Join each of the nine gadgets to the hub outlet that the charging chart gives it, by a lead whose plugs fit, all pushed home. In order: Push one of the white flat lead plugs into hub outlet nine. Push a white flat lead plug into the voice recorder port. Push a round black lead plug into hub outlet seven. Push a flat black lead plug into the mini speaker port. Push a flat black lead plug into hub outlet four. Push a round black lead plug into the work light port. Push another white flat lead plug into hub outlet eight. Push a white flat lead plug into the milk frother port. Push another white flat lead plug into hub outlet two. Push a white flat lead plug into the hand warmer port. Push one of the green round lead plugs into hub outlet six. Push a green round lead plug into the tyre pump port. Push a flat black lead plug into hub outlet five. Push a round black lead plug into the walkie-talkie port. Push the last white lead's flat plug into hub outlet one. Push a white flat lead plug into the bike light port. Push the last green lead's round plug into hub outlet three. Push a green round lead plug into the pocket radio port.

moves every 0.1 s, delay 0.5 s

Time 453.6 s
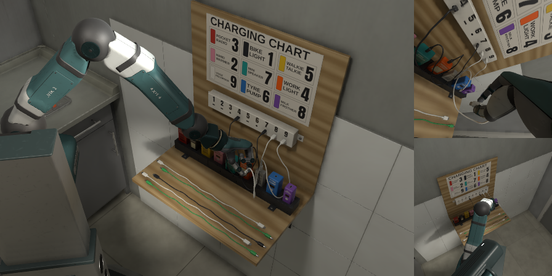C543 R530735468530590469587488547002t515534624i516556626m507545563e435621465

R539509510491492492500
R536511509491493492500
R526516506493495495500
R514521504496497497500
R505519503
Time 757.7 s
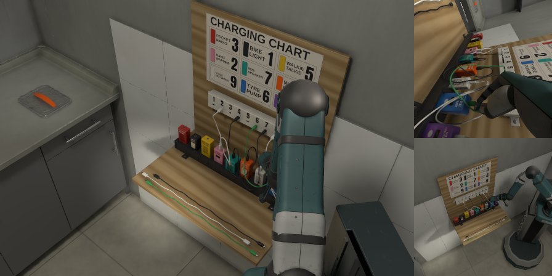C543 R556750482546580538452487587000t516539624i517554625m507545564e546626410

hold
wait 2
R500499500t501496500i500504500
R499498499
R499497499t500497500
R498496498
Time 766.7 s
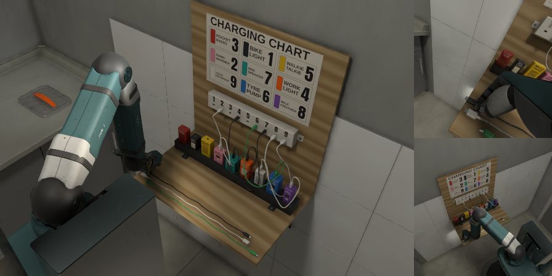C543 R445783515476595520564500577000t515538624i516556626m506544574e439647471

hold
Rt500501500
hold
hold
hold
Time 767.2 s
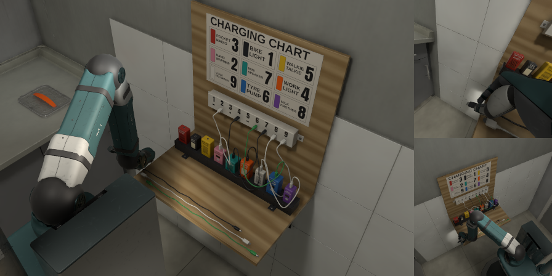C543 R437785521471593523564501577000t515537624i516556626m506544574e434649474

Rt499493500i499507500
Rt500490500i499510500
Rt500491500
hold
hold
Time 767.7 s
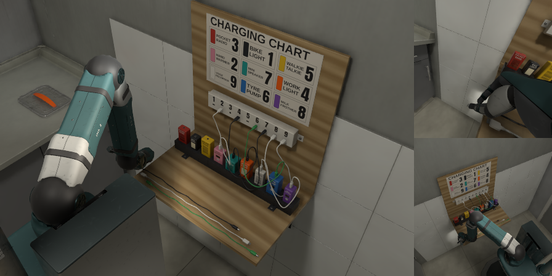C543 R436785522471593524564500577000t516538624i516555626m506544574e433650474

hold
hold
hold
hold
hold
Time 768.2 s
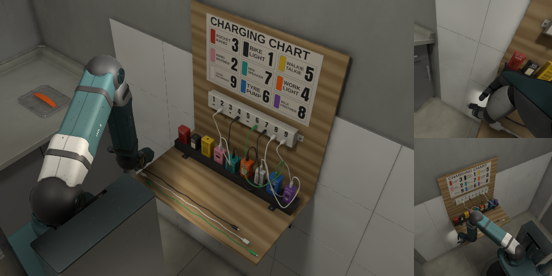C543 R436785522471593524564500577011t515529624i515564626m506544575e433650474

hold
R498504500
R497507500500500501500
R496509500501501501500
R497508500501501501500
R498505501
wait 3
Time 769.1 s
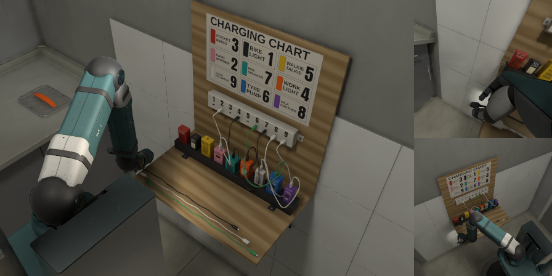C543 R436787522470592524564500577011t515528624i515565626m506544575e433652475

Rt500505500i501494500
hold
Rt500505500i501494500
Rt500504500i500494500
Rt500504500i500494500
Rt500502499i500496498
Rt500506498i501493497m501500498
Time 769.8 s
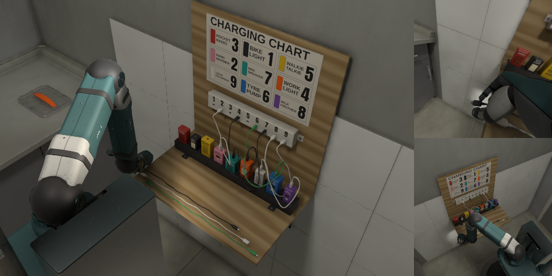C543 R435789522470592525565500576010t515529624i516564626m506544575e433654476

Rt501510497i502490496m501500497
Rt501511497m500500497
Rt501511497i502490497m500500497
Rm500500497
Rm500500497
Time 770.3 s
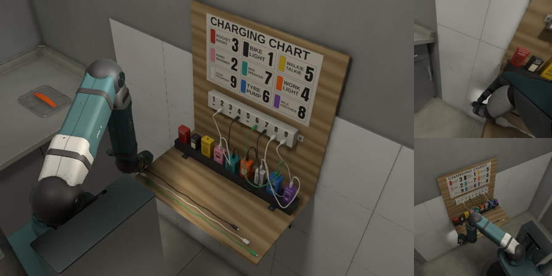C543 R435789522470592525565500576003t515533625i516557626m506544574e433654476

Rm500500497
hold
Ri501490496m500500497
hold
Rm500500497
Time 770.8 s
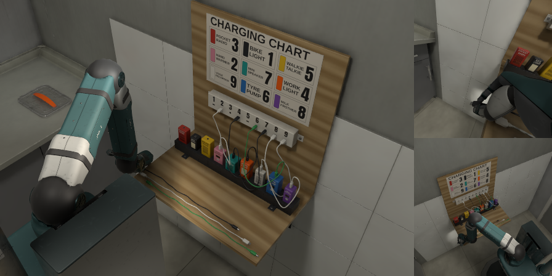C543 R435789522470592525565500576002t515534624i517556626m506544570e433654476

hold
hold
R499495500500500500500t502512496i502489496m500501498
R499489500t502513496i502488496
R499481500
R500474500t501512496
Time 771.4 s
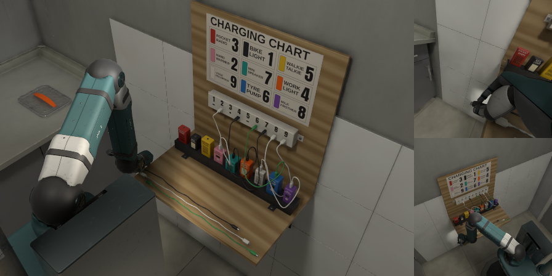C543 R435789522470592525565500576002t515534624i516556625m506544565e433654476

R502463499497500500500
R504454497495501501500
R507445494494502502500
R509440492493503502500
R510438491492502502500
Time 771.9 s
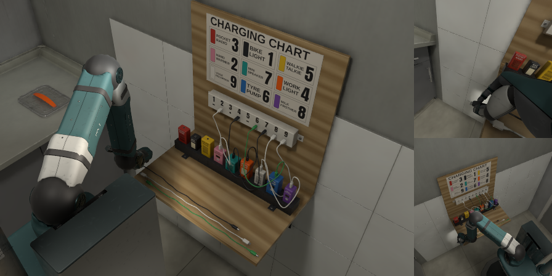C543 R435783522469592525564500576002t515534624i516557626m506545563e432650475

R510438491492502502500
R510437492492503502500
R511437492492503502500
R513438490492503502500
R515439488492504502500
